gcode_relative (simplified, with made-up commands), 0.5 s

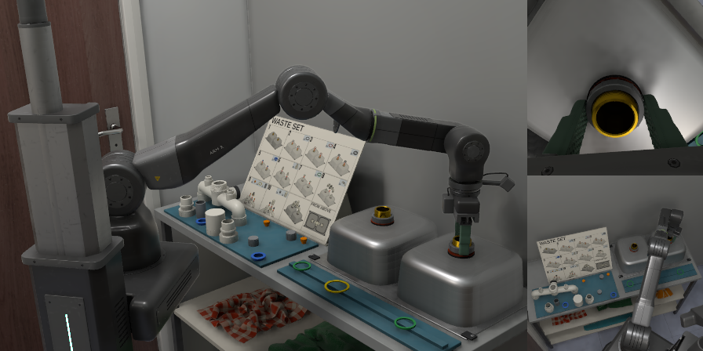R 233 -723 131, 0 0 -100, -99 -12 0, 53. Base. Camera -1185 -648 781, 91 24 -33, 24 -97 -5

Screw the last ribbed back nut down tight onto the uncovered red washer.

G91 G1 X0.2 Y0.3 Z0.1 A0.0 B0.0 C-37.4 S39.6
